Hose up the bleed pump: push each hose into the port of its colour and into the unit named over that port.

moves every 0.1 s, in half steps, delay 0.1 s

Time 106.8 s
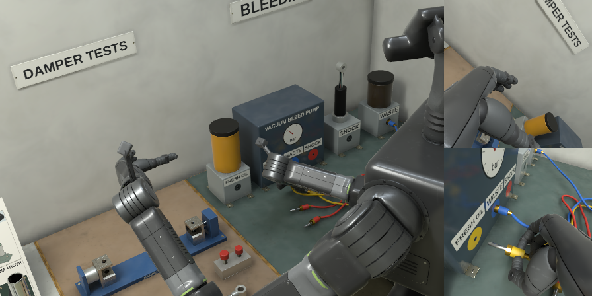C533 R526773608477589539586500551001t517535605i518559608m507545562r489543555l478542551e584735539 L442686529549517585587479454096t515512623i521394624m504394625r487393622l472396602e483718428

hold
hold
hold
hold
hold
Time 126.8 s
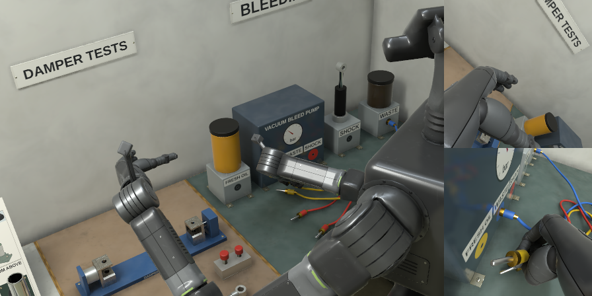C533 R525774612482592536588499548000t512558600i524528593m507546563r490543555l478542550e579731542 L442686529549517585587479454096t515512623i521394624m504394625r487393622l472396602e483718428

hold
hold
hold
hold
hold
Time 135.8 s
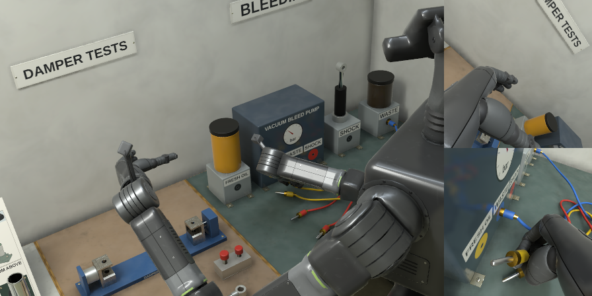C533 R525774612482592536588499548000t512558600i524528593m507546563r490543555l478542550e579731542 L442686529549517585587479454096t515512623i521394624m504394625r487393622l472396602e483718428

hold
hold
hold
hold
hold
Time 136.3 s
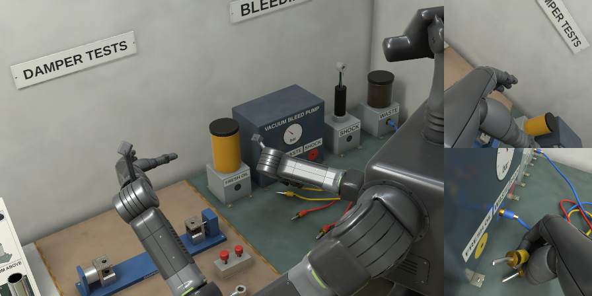C533 R525774612482592536588499548000t512558600i524528593m507546563r490543555l478542550e579731542 L442686529549517585587479454096t515512623i521394624m504394625r487393622l472396602e483718428

hold
hold
hold
hold
hold
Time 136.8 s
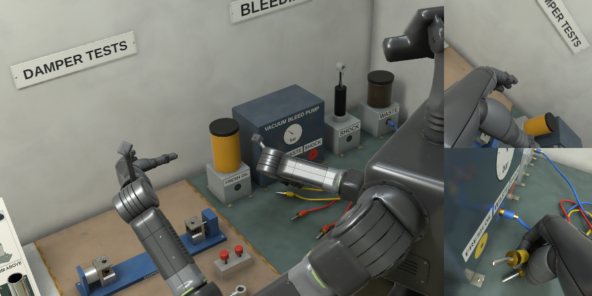C533 R525774612482592536588499548000t512558600i524528593m507546563r490543555l478542550e579731542 L442686529549517585587479454096t515512623i521394624m504394625r487393622l472396602e483718428

hold
hold
hold
hold
hold
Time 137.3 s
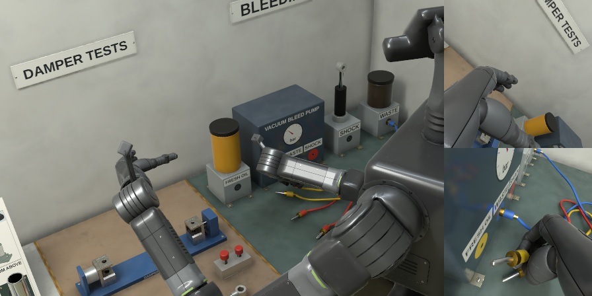C533 R525774612482592536588499548000t512558600i524528593m507546563r490543555l478542550e579731542 L442686529549517585587479454096t515512623i521394624m504394625r487393622l472396602e483718428

hold
hold
hold
hold
hold
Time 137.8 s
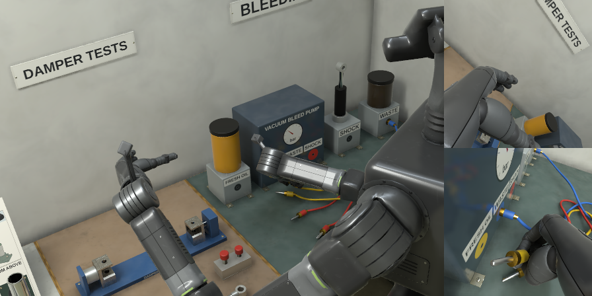C533 R525774612482592536588499548000t512558600i524528593m507546563r490543555l478542550e579731542 L442686529549517585587479454096t515512623i521394624m504394625r487393622l472396602e483718428

hold
hold
hold
hold
hold
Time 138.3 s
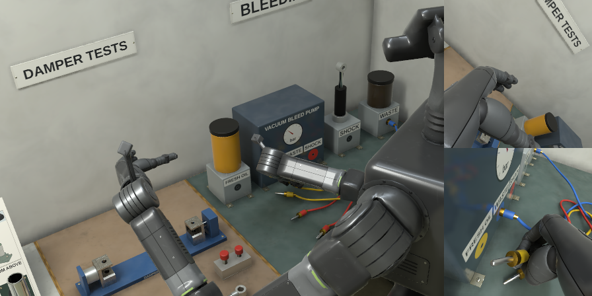C533 R525774612482592536588499548000t512558600i524528593m507546563r490543555l478542550e579731542 L442686529549517585587479454096t515512623i521394624m504394625r487393622l472396602e483718428

hold
hold
hold
hold
hold
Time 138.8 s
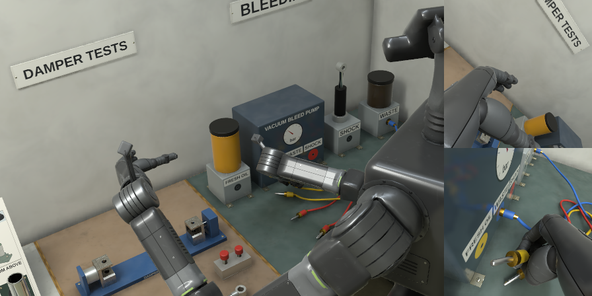C533 R525774612482592536588499548000t512558600i524528593m507546563r490543555l478542550e579731542 L442686529549517585587479454096t515512623i521394624m504394625r487393622l472396602e483718428

hold
hold
hold
hold
hold
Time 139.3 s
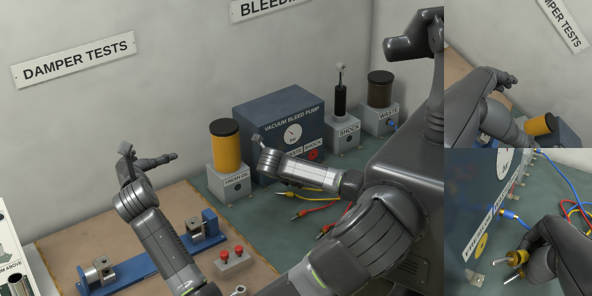C533 R525774612482592536588499548000t512558600i524528593m507546563r490543555l478542550e579731542 L442686529549517585587479454096t515512623i521394624m504394625r487393622l472396602e483718428

hold
hold
hold
hold
hold
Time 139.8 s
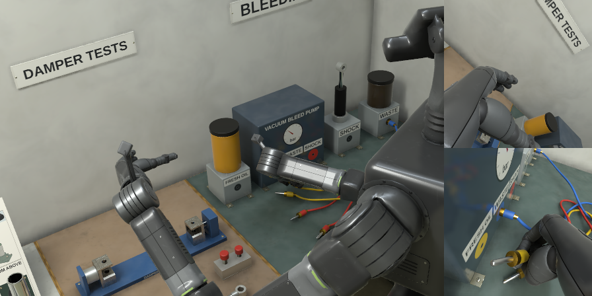C533 R525774612482592536588499548000t512558600i524528593m507546563r490543555l478542550e579731542 L442686529549517585587479454096t515512623i521394624m504394625r487393622l472396602e483718428

hold
hold
hold
hold
hold
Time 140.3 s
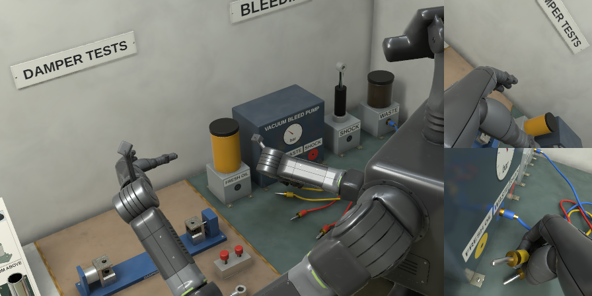C533 R525774612482592536588499548000t512558600i524528593m507546563r490543555l478542550e579731542 L442686529549517585587479454096t515512623i521394624m504394625r487393622l472396602e483718428

hold
hold
hold
hold
hold
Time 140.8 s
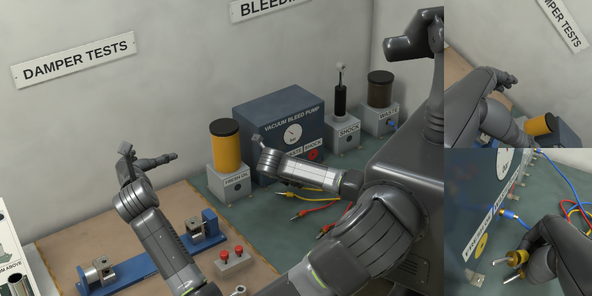C533 R525774612482592536588499548000t512558600i524528593m507546563r490543555l478542550e579731542 L442686529549517585587479454096t515512623i521394624m504394625r487393622l472396602e483718428

hold
hold
hold
hold
hold
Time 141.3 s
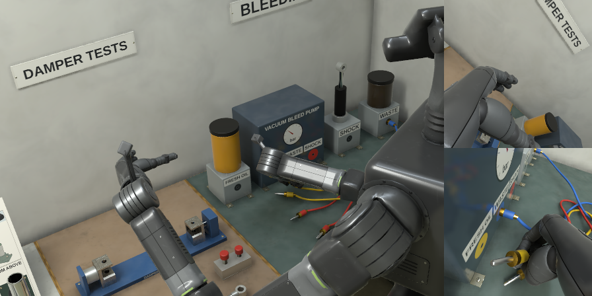C533 R525774612482592536588499548000t512558600i524528593m507546563r490543555l478542550e579731542 L442686529549517585587479454096t515512623i521394624m504394625r487393622l472396602e483718428

hold
hold
hold
hold
hold
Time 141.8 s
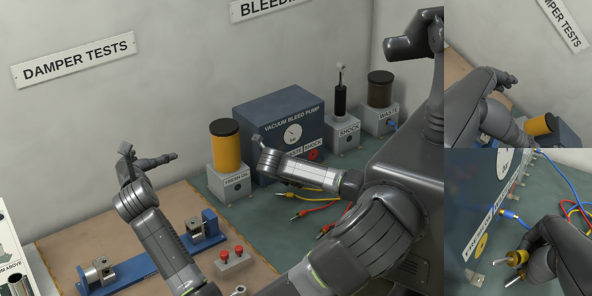C533 R525774612482592536588499548000t512558600i524528593m507546563r490543555l478542550e579731542 L442686529549517585587479454096t515512623i521394624m504394625r487393622l472396602e483718428

hold
hold
hold
hold
R502498498500496502500
